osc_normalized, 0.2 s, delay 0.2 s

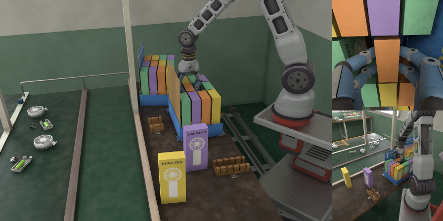R 476 -431 188, 0 0 -100, 80 -59 0, 34, tips 18 -25 146, 18 25 146, -18 25 146, -18 -25 146. Base. Camera 1546 492 834, -62 -63 -47, -70 72 -4

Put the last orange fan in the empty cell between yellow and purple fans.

[0.000, 0.000, 0.000, 0.000, 0.000, 0.000, 0.35, 0.000, -0.026, 0.003, 0.000, 0.029, 0.001, 0.000, 0.030, 0.001, 0.000, -0.033, 0.001, 0.000, 0.000, 0.000]
